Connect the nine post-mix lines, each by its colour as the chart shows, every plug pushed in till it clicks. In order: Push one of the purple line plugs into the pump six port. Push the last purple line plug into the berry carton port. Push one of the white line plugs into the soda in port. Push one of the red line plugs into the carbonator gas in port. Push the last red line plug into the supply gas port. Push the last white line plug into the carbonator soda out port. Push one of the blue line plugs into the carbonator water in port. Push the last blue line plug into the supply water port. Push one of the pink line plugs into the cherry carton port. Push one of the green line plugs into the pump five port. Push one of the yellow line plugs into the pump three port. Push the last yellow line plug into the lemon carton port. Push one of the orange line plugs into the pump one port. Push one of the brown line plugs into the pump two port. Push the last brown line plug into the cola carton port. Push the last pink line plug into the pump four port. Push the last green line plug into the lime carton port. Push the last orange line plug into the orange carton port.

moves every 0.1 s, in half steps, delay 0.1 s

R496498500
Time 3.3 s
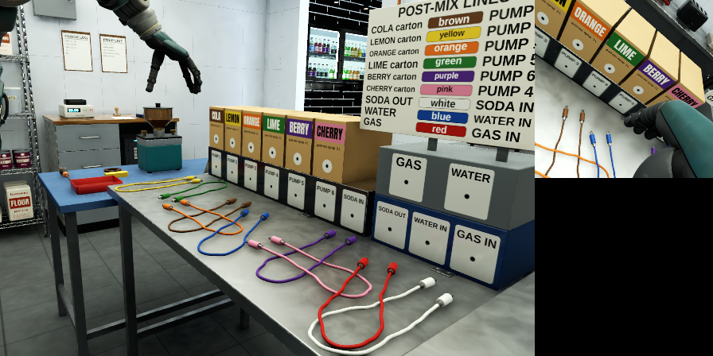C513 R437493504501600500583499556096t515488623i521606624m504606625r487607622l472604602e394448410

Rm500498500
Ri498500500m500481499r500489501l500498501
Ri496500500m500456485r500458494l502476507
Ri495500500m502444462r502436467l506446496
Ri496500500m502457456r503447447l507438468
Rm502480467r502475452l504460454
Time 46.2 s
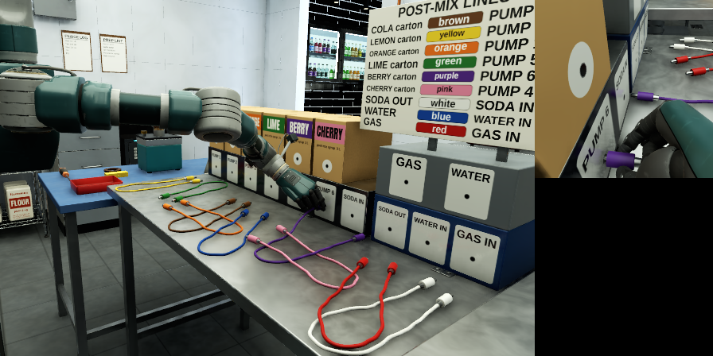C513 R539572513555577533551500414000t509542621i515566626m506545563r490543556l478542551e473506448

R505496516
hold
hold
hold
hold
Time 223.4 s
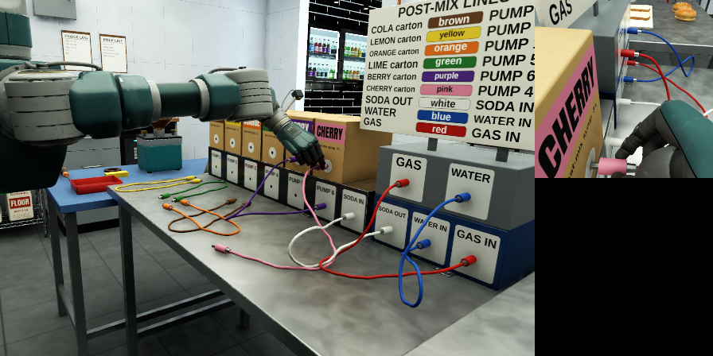C513 R537541510552582525543500410003t511535624i515560626m506545562r490543556l478542551e488496441

R500500504t509540479i508461477
R503500508t510543476i509458474
R503500510500502500500t511542476i509457473
R503500512500504500500i509456472
R505500514500506500500t513539478
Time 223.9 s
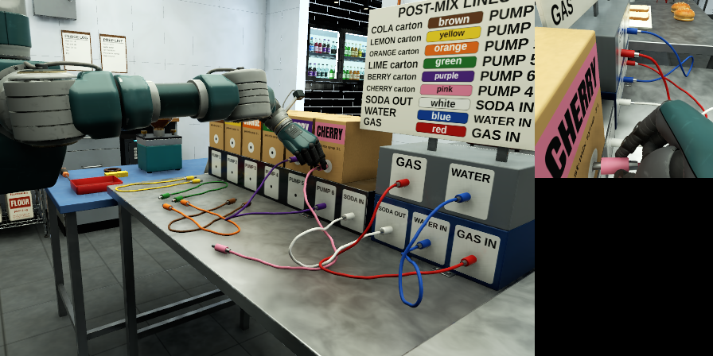C513 R538541510552582524542500409000t509538623i516561626m506545563r490543556l478542551e487496442

R505500516500506500500t514537479i510453471
R505502516500506500500
R507502514502504500500t515535480i511451470
R507502512502502498500
hold
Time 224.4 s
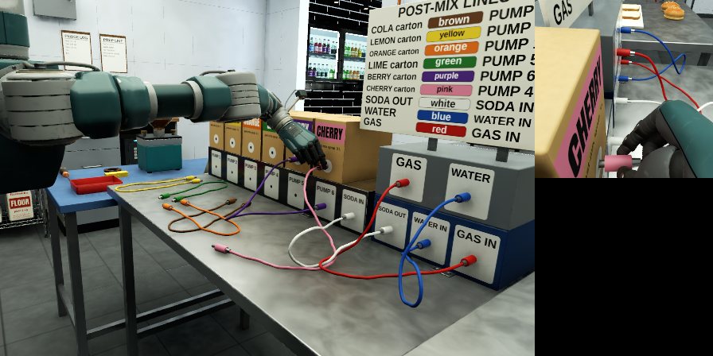C513 R538541512553582520536500407000t507542622i515565627m506545563r490543556l478542551e483497448

Rt516533481i512450469m500500499
hold
R505500508
R503500512
R501500514
R503500514
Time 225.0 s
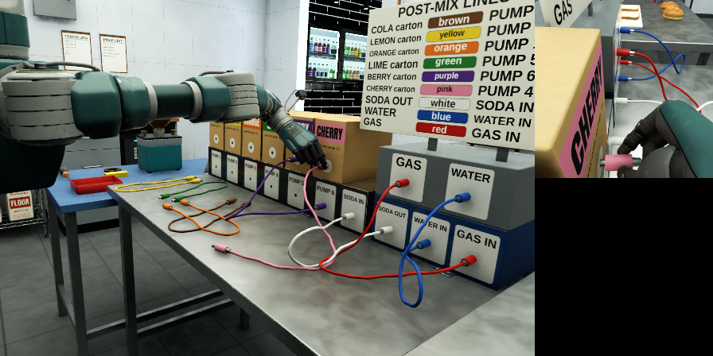C513 R538541512554582520536499407000t508543621i515566626m506545562r490543556l478542551e482498449

R505500512t516531482
hold
hold
hold
hold
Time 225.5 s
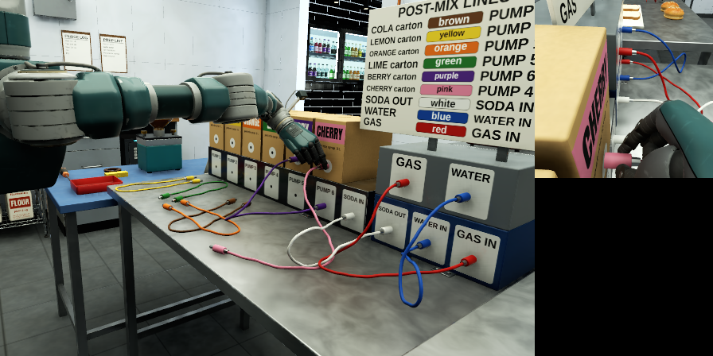C513 R539542514554582520536499407000t510543622i515567626m506545562r490543556l478542551e481498450

hold
R498498504t510521490i507462484
R494498500t502505498i501490498
Rt500499500i500501500
R492496501t500499500i499502500
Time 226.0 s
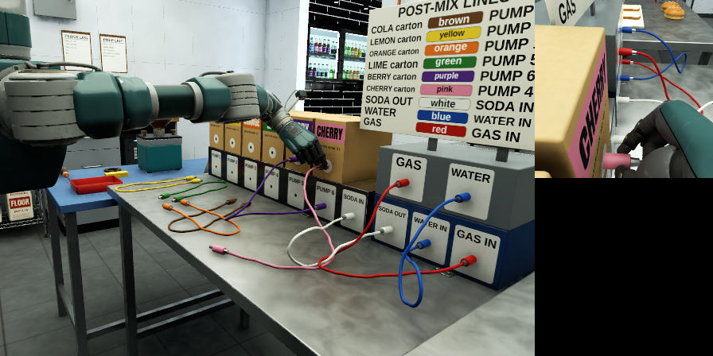C513 R539542513554582520536499407000t510542622i515567627m506545562r490543556l478542551e481498449

R477482488500500500500t501499500i500502500
R462468471500504500500t500498500i500501499
R455466453500516500500t501489501i500504499m500499503r500499502l500499501
R458476445500530502500t503488502i500501499m500499506r501497503l501498505e509474483
R466490444498536502500t504489502i501498500r500498506l500499503e500470494
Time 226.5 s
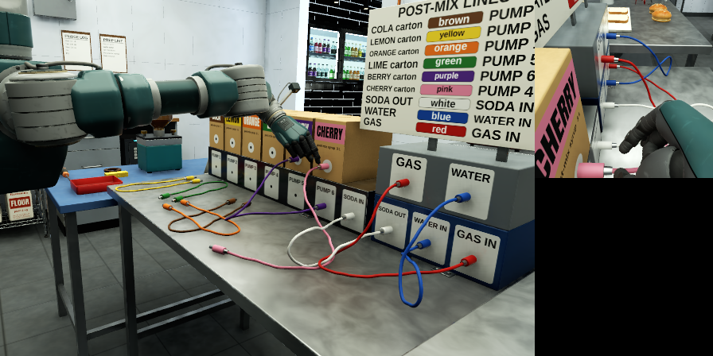C513 R532536507555582517530500404007t510536622i514572626m506544564r490542557l478542551e486494444

R472494446498540502500t503493501i500495499m500500506r500499504l501498506e492458499
R474498444498542502500t502496501i500496500m500500503r500500503e488454503
R474496444498542502500r500501504e486454503
R470498446498540502500m500500502e486458501
R468498450500540502500t501500500r500500502l500500502e486462503
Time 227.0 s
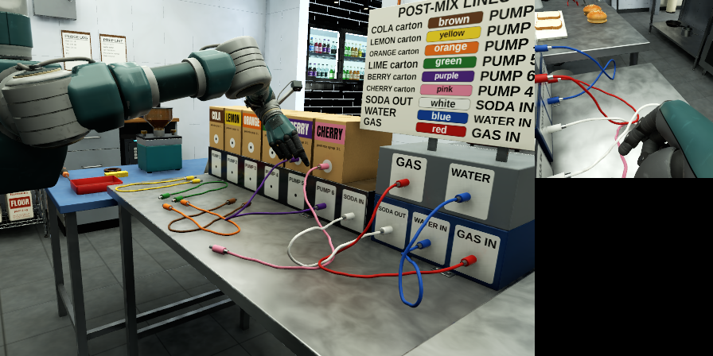C513 R525535492556583497495500400015t514526624i515568626m506544570r490541563l479539558e485483442

R465498454500542502500m500500502r500500502e484466505
R463498456500542502500m500500502e486472503
R459498457500542500500m500500502r500499501e490476501
R455498459500542502500m500500502e492478499
R451498463500540502500m500500502e496482496
